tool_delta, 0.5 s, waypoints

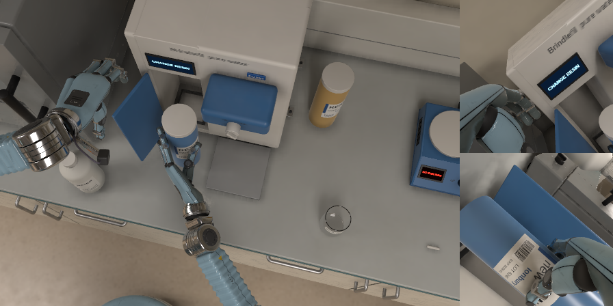R -104 1134 399, 60 0 80, -80 1 60, 75, tips 20 88 122, 27 182 113, 7 178 126, -12 179 117, -38 171 86. L -265 909 409, 0 100 0, -23 0 -97, 108, tips 16 -23 126, 25 -155 127, 6 -155 127, -11 -156 122, -28 -156 103. Camera 1337, -2 95 32, 100 2 0

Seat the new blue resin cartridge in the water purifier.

R496515505497500502486t500516492i499493506m500495503r501494505l500502497 L500501499500500500500
